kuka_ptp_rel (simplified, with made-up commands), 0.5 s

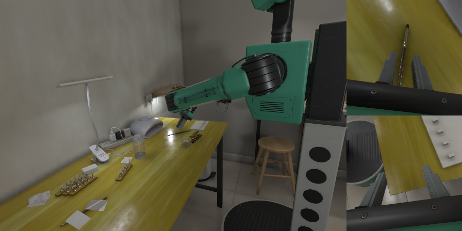R joints 47 81 -66 109 118 -62 -80, 452 -358 847, -4 64 -77, 100 6 0, 60. L joints 72 -4 -97 71 47 -107 133, 618 -40 799, 34 53 -78, 84 -54 0, 26. Torso joints 602. Base. Camera -62 921 1234, 57 -77 -29, -81 -58 -7

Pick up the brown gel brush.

R: PTP_REL {A1 0.05, A2 0.03, A3 0.03, A4 0.04, A5 0.02, A6 -0.05, A7 0.05}
L: PTP_REL {A1 -1.13, A2 -1.09, A3 -2.91, A4 -2.84, A5 -0.94, A6 2.13, A7 0.84}
